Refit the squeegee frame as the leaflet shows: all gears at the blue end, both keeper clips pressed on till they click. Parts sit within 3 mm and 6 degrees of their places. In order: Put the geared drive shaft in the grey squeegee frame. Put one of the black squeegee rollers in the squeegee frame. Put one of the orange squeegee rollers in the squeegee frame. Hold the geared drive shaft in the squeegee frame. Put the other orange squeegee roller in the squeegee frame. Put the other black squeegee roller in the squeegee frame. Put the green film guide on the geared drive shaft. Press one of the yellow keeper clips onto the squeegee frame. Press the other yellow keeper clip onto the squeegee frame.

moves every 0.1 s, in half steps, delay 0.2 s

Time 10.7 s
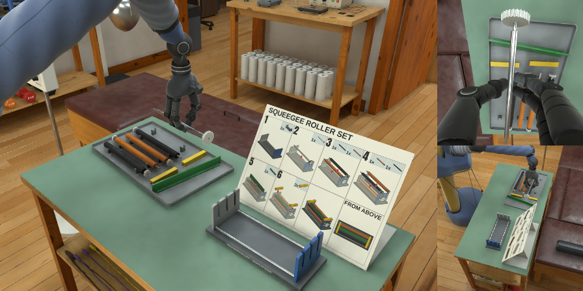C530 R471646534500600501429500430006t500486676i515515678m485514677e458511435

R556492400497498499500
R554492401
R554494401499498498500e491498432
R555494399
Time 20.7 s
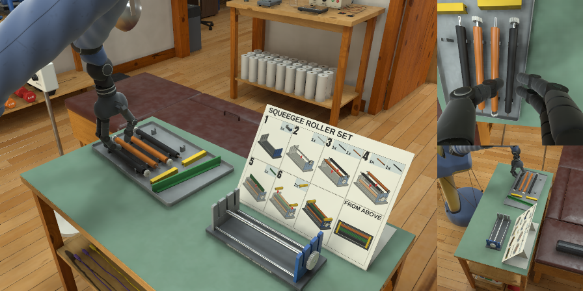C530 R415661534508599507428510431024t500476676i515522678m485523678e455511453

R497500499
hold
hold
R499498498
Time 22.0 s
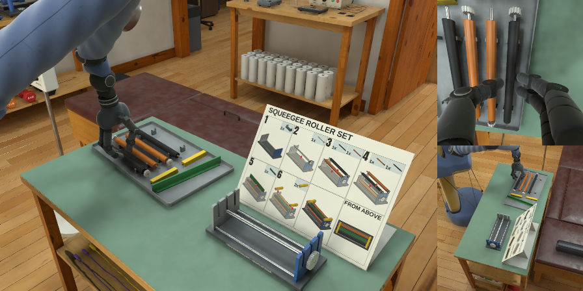C530 R415671535508599507428510431024t500476676i515522678m485523678e457516460

R497500499
hold
hold
Rt500504500i500496500m500496500
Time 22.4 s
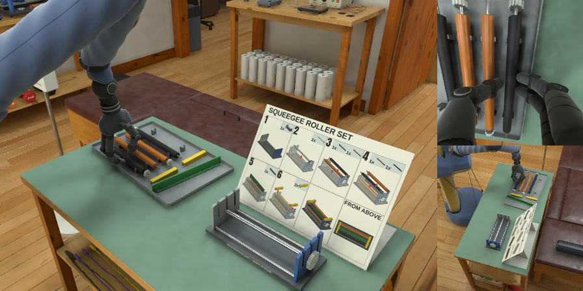C530 R416676535508599507428511431024t500476676i515522678m485523678e458519463

Ri500495500
Rt500504500m500496500
Rt500501500i500499500m500499500
Rt500508497i500494498m500494498
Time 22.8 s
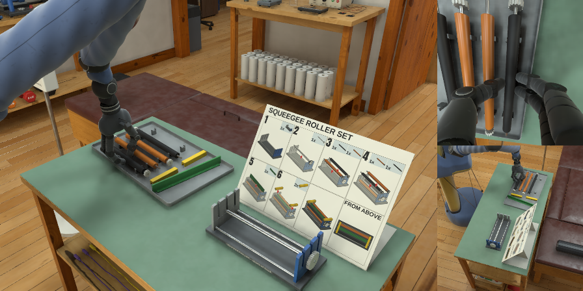C530 R416676535508599507428511431019t500479677i515520678m485520678e458519463

Rt500516493i500488495m500488495
Rt500520491i500484493m500484494
hold
Rt500519492i500484494
hold
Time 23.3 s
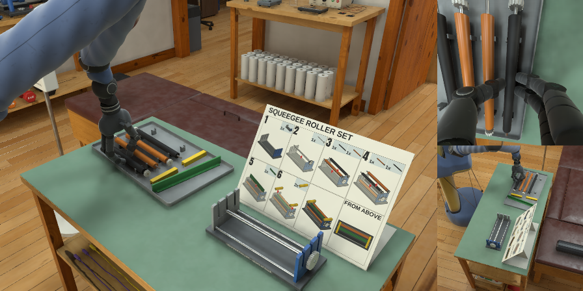C530 R416676535508599507428511431016t500481676i515519678m485519678e458519463

hold
R499482498
R500462496
R506434490
R518416482
R534412471499500503500
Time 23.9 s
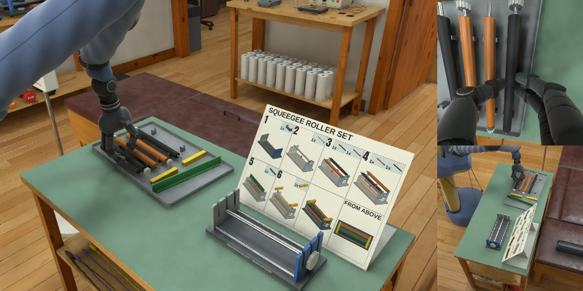C530 R416674535508599507428510431015t500481676i515519678m485519678e457517460

R550420458497500504500
R564438446493500504500
R574454439491500505500
R581468435492498506500
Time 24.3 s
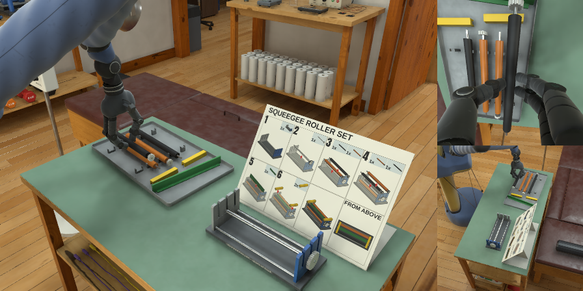C530 R423655529506600507428509431015t500481676i515519678m485519678e459513439

R584480431492498506500
R584488428491498505500
R584494428491498505500e501514434
R585494430491500505500
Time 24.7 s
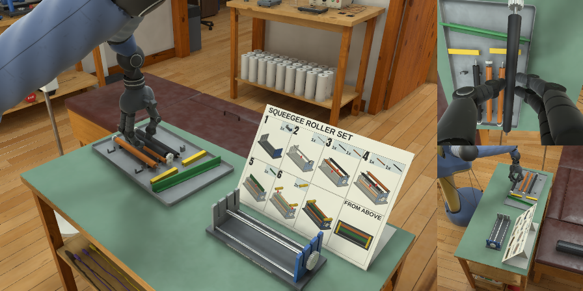C530 R440649516500600503429502430015t500481676i515519678m485519678e464518416

R585494430489500506500
R584496428489498506500
R586496428491498505500
R584494428491498505500
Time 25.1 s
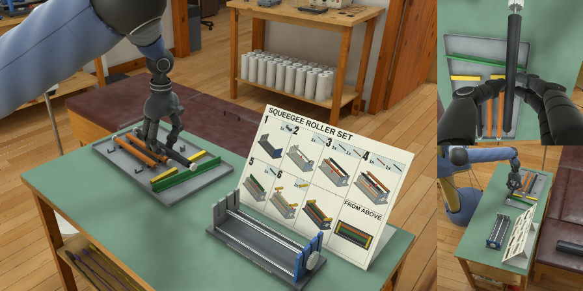C530 R458648501495600497430494429015t500481676i515519678m485519678e464520401

R584494428491498505500
R585494430491498505500
R586494428491498505500
R586494428491498505500
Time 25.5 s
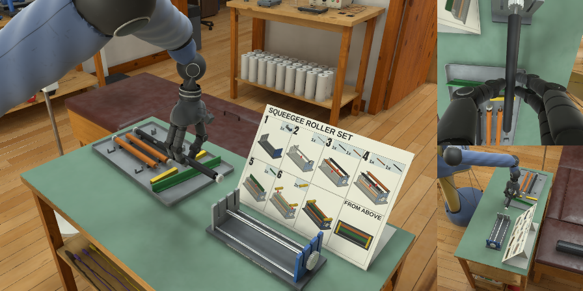C530 R477648486490599491432487428015t500481676i515519678m485519678e461518394

R584494428491498505500e495484525
R584494431491498505500
R584494431491498505500
R585494430491498505500
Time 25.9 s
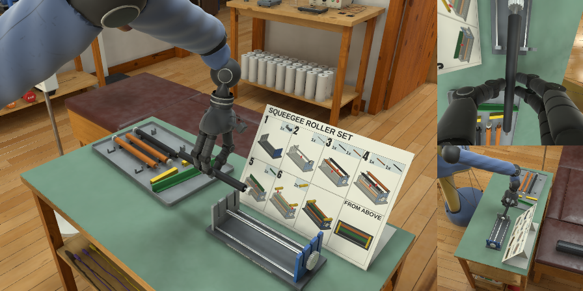C530 R496647471485598486433479428015t500481676i515519678m485519678e458515395

R584494428491498505500
R583496429493498504500
R581498430494498501500
R573504437
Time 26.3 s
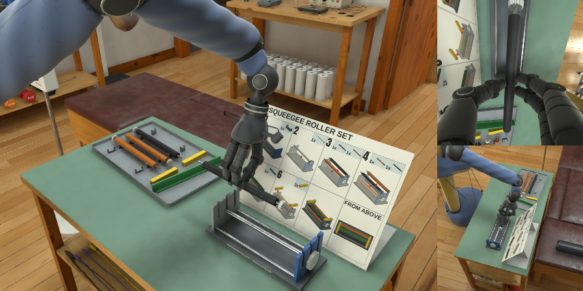C530 R514647456480596480436472429015t500481676i515519678m485519678e459513402

R562512447
R540516463
R518516482
R503510494
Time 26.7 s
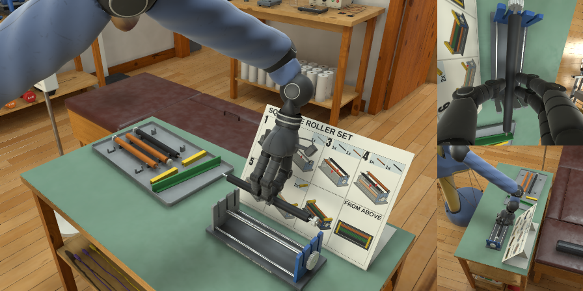C530 R529648444479595477437469429015t500481676i515519678m485519678e462516407

R497504499
hold
hold
hold
